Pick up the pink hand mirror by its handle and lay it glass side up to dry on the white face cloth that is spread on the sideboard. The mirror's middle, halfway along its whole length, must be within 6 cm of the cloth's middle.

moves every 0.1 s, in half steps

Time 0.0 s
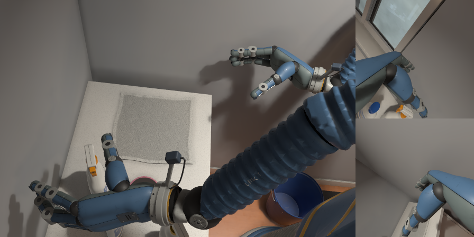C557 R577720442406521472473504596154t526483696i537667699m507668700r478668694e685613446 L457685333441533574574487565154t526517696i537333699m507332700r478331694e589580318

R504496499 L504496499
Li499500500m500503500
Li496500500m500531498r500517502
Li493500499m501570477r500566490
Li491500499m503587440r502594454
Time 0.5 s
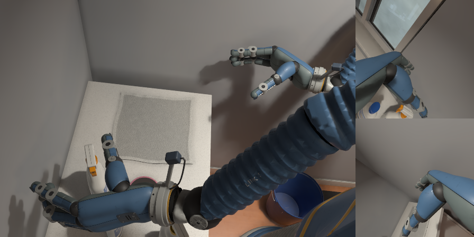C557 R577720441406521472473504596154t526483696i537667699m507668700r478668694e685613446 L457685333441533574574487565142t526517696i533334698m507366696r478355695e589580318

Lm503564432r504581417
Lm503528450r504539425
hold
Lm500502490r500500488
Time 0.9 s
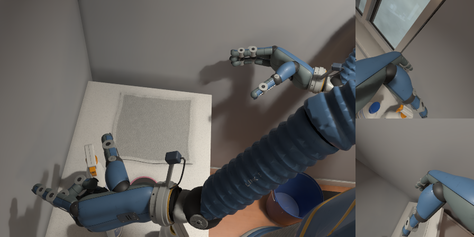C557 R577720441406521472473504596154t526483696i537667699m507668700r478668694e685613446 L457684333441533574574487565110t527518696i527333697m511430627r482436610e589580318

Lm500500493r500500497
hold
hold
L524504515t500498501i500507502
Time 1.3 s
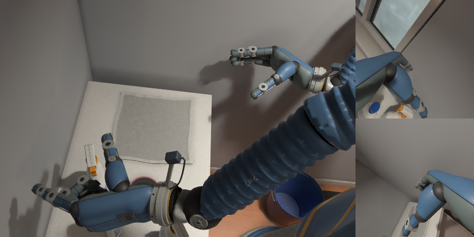C557 R577720441406521472473504596154t526483696i537667699m507668700r478668694e685613446 L457684333441533574574487565110t526518696i527333697m511430620r482436607e589580318

L545512531t500490502i500517502
L571524555t500489502i500518502e542522559
L586534575t500489501i500513500e543518550
L594542590t499489500i499512500e533512533
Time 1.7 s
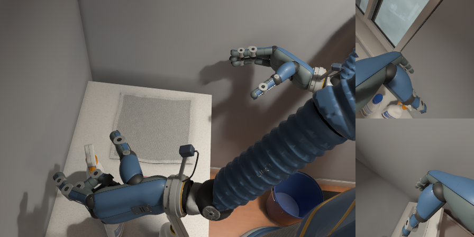C557 R577720441406521472473504596154t526483696i537667699m507668700r478668694e685613446 L465688339441533573574487566089t527506698i527352700m511430620r482436607e595581324

L594548598t499490500i499512500e519508519
L592550603t500490500i500513500e505506509
L593552605t500490500i500512500e489506504
L591554606t500490500i500512500e468506499
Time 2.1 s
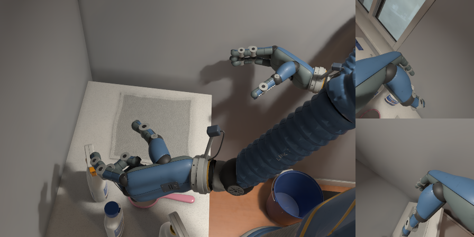C557 R577720442406521472473504596154t526483696i537667699m507668700r478668694e685613446 L480696355439533572573488567069t526494698i527367700m511430620r482436607e600583328

L588556604t500491500i500512495e449510499
R502498499 L582562605498500494500t500491500i502512488e435516502
L575570603495494491500t500491499i504512479e424522506
L565576598490484484500t500490500i503510484e415528505
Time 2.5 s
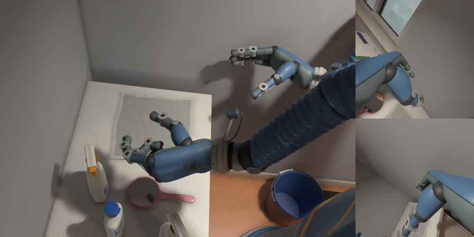C557 R577720442406521472473504596154t526483696i537667699m507668700r478668694e685613446 L493706371438535570571488569049t526482698i529385687m511430620r482436607e596585330

L555582589486476478500t501490497i502503491e421536517
L549584578482472473500t502490491i501503498e444542533
L546582569481470471500t502488484i500503499e462550548
L549584559480468469500t502489481i500504500
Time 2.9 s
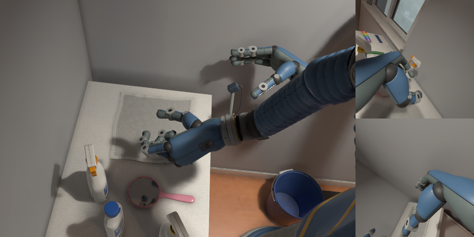C557 R577720442406521472473504596154t526483696i537667699m507668700r478668694e685613446 L501720383432549555557488581032t529468690i531390678m511430620r482436607e588591334

L555586546478468469500t501489487i499500500
L565588521478466469500t500496501i501505499m500500498r500500498
L576588492479468471500t499504503i500501500m500499500r500499500
L583580458482468473500t500501497m500500501r500499500
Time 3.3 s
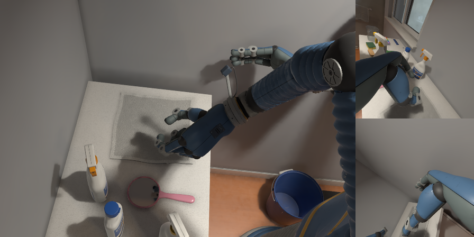C557 R577720442406521473473504596154t526483696i537667699m507668700r478668694e685613446 L510734387432565534538491592023t529461682i531394678m511430619r482435606e583600343

L585570429482470474500t500498494m500500501r500500501
L582560407482470474500t501495495i500499500
L578556398483472476500t500497499
L570558392486476479500t500497500i500501500
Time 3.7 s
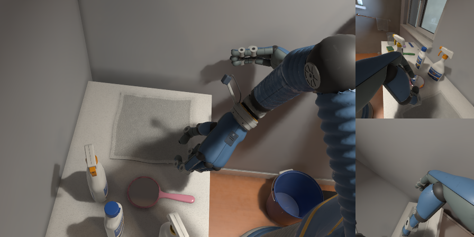C557 R577720442406521472473504596154t526483696i537667699m507668700r478668694e685613446 L524746374437576516521497598021t530459676i531393678m511430620r482435607e578605345

R499498496 L559566392490482484500t500499500i500499500e470530511
L541580400i500499500e475542524
L522594412495494493500i500499500e477558536
L504592439
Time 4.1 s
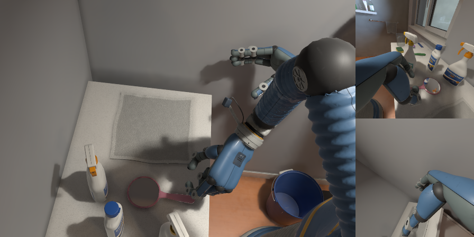C557 R577720442406521472473504596154t526483696i537667699m507668700r478668694e685613446 L531758358440580509514499599021t530457676i531392678m511430620r482435607e575609348

L491582463
L488552483
hold
hold
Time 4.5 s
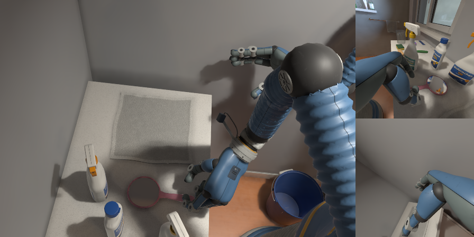C557 R577721442406521472473504596154t526483696i537667699m507668700r478668694e685613446 L530769354441580507513500599021t530457676i531392678m511430620r482435607e573617352

hold
hold
L501498497
hold
hold
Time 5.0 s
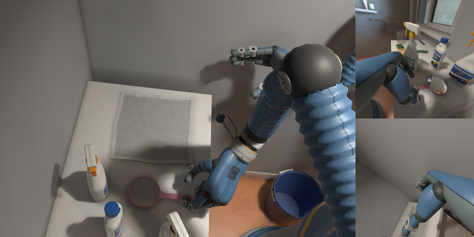C557 R577720442406521472473504596154t526483696i537667699m507668700r478668694e685613446 L530769354442581507513500599021t530457676i531392678m511430620r482435607e572617352

L501498496
L501496496
hold
hold
hold
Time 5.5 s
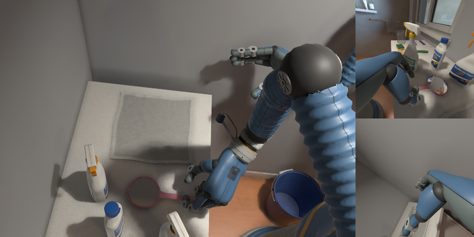C557 R577720442406521472473504596154t526483696i537667699m507668700r478668694e685613446 L530769354442581507513500599021t530457676i531392678m511430620r482435607e572617352

L483516495
L466534495
L452554491
L449562493
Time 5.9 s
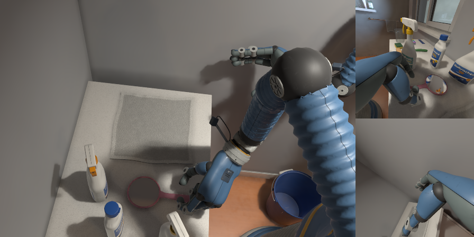C557 R577720442406521472473504596154t526483696i537667699m507668700r478668694e685613446 L525775353442581507512501599021t530458676i531392678m511430620r482435607e570621353

L461560493
L473554495
L488542496
L494530496501500502500
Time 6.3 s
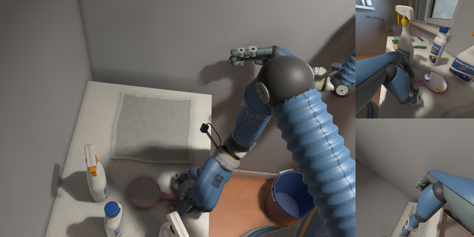C557 R577720442406521472473504596154t526483696i537667699m507668700r478668694e685613446 L520784353442581507512500599021t530457676i531392678m511430620r482435607e566630356

L499518498
hold
hold
hold
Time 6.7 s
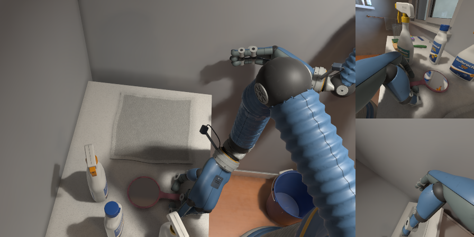C557 R577720442406521472473504596154t526483696i537667699m507668700r478668694e685613446 L520785353441581507512501599021t530458676i531392678m511430620r482435606e566632357

Lt500495500i500504500
Li500505500
Lt500495500
Li501505500
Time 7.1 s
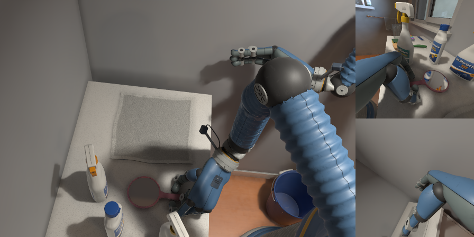C557 R577720442406521472473504596154t526483696i537667699m507668700r478668694e685613446 L520785353442581507512501599014t530453676i531396678m511430620r482436606e565632357

Li501505500
Lt500499500i501505500
Lt500498500i500505500
Lt500497500i500505500
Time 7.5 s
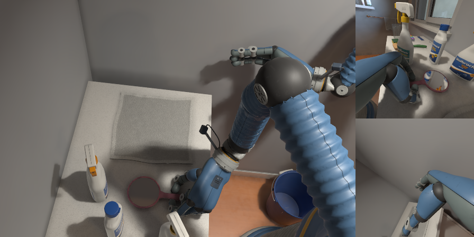C557 R577720442406521472473504596154t526483696i537667699m507668700r478668694e685613446 L520785353442581507512501599009t530451676i532402678m511430620r482436606e565632357

Lt500496500i500505500
Lt500496500i501505500
Lt500496500i501505500
Lt500502500i501505500
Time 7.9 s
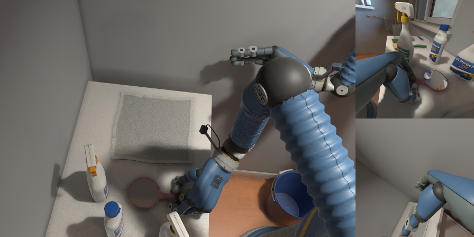C557 R577720442406521472473504596154t526483696i537667699m507668700r478668694e685613446 L520785353442581507512501599003t530447677i533408679m511430620r482436606e565632357

Li500505500
Lt500496498i500504498m500500499r500500499
Lt501490497i501507496m500501495r500500496
Lt501485495i502510494r500500495
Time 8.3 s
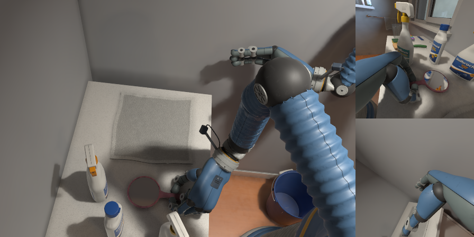C557 R577720442406521472473504596154t526483696i537667699m507668700r478668694e685613446 L520785353442581507512500599003t530449676i533410679m511430617r482435604e565632357

Lt501486495m500501495r500500495
Lt501485495i502512494m500500495r500500495
Lm500500495r500499495
L501492497m500500495r500499496
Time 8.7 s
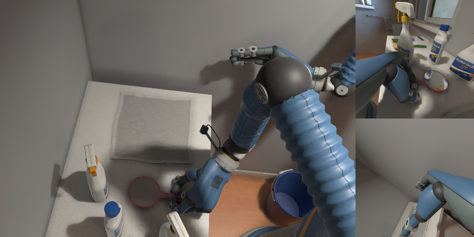C557 R577720442406521472473504596154t526483696i537667699m507668700r478668694e685613446 L520785353441581507512500599002t529448677i533409679m511431610r482435597e566632357

L501484497t502485494m500500495r500499496
L499470498t501487495i502511495m500500495r500499496
L499454503501500502500t501491496i501508496m500500495r500499496
L499440509501500504500t501493497i501506497m500499496r500499496
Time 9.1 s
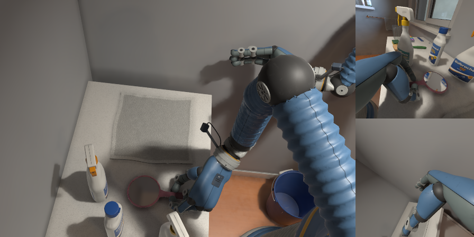C557 R577720442406521472473504596154t526483696i537667699m507668700r478668694e685613446 L520781353441581507512500599002t529448677i533409679m511431604r482433592e566629356

L497432516501500508500t501492496i501507496r500498497e520462491
L495434523t501491496i502508496m500498498e523468494
L495444527501500508500t501490496i502509495m500498498
L497464522t501488495i502511494
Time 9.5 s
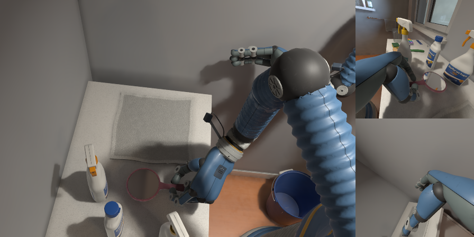C557 R577720442406521472473504596154t526483696i537667699m507668700r478668694e685613446 L520771357439579507512500599003t530448677i533409679m511428601r482432590e569622353

Lt501487495i502512494
L499492503t501486494i502513493
hold
hold
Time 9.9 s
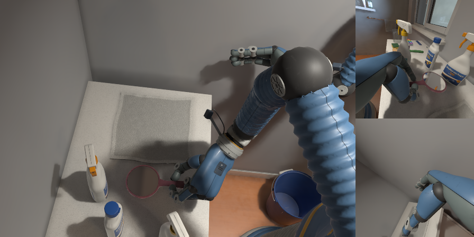C557 R577720442406521472473504596154t526483696i537667699m507668700r478668694e685613446 L519770358438578507512500599003t530448677i533409679m511428601r482432590e570621353

L501496497501500502500
hold
L501496502
L497492520501506502500
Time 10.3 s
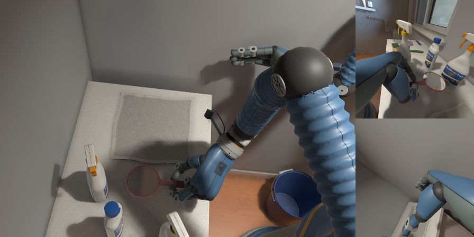C557 R577720442406521472473504596154t526483696i537667699m507668700r478668694e685613446 L519770358438578508512500599003t530448677i533409679m511428601r482432590e571621354

L492488543501516502500
L487484566499528504500e490510501
L485484582499536504500e485510499
L483486589499542504500e492510503
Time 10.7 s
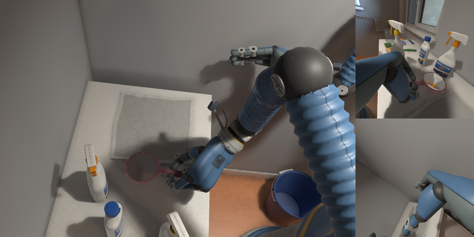C557 R577720442406521472473504596154t526483696i537667699m507668700r478668694e685613446 L517768369439577516526501596003t530448677i533409679m511428601r482432590e570621354

L482490591501546504500e510506509
L480492588501548504500e507506508
L482496585501550504500e485512499
L481498583501550502500e474512492
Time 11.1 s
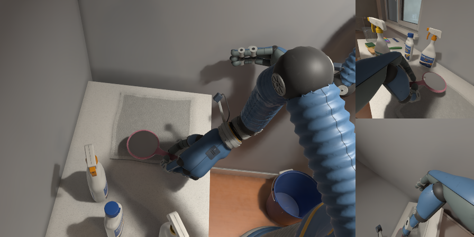C557 R577720442406521472473504596154t526483696i537667699m507668700r478668694e685613446 L514768385444577531550502586003t530448677i533409679m511428601r482432590e571621354

L481504583500550500500
L477506585499550496500
L478512586496550495500
L478518586496548495500
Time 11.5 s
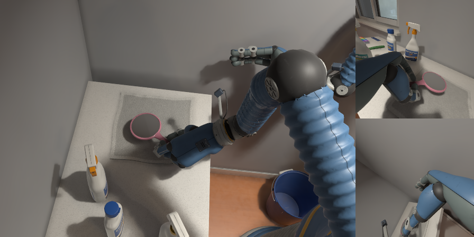C557 R577720442406521472473504596154t526483696i537667699m507668700r478668694e685613446 L511770399456579543572502570003t530448677i533409679m511428601r482432590e568622353

L480526586497544497500
L482536574499538496500
L485542560499530498500
L489542542499520498500
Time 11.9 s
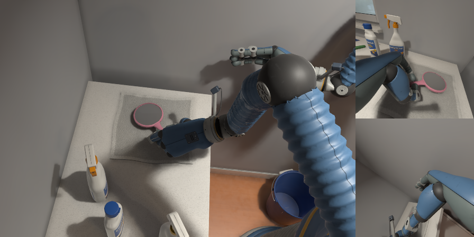C557 R577720442406521472473504596154t526483696i537667699m507668700r478668694e685613446 L509776412467581549584501554003t530448677i533409679m511428601r482432590e565626353

L494538525
L498532511
L499526504
L500518500
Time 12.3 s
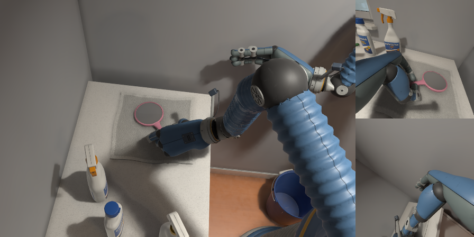C557 R577720442406521472473504596154t526483696i537667699m507668700r478668694e685613446 L509782415469581550586501551003t529448677i533409679m511428601r482432590e564632356

hold
hold
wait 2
L501498497t500493497i501507497
Lt501500500i500501500
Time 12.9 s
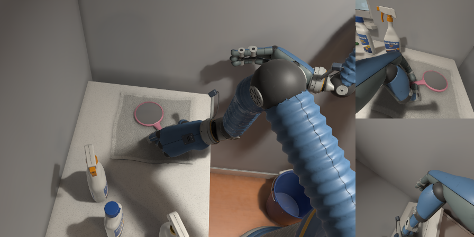C557 R577720442406521472473504596154t526483696i537667699m507668700r478668694e685613446 L509783415469581550586502551003t529448677i533409679m511428601r482432590e564633356

Lt500502500i500498500
Lt500503500i500497500
Lt500504500i500495500
Lt500510500i498487499m500502507r500502507
